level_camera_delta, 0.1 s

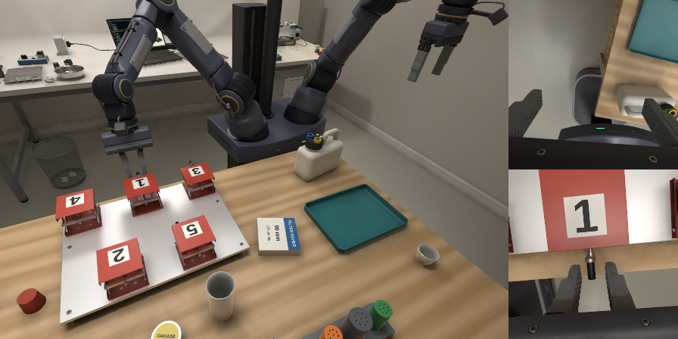R -290 476 559, 13 96 -24, -89 0 -46, 26. L 464 207 703, 0 100 0, -83 0 -56, 110. Base. Camera 556, 4 62 78, 100 -6 0

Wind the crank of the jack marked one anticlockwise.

R500500500500500500482 L500500500500500500500 B500500500
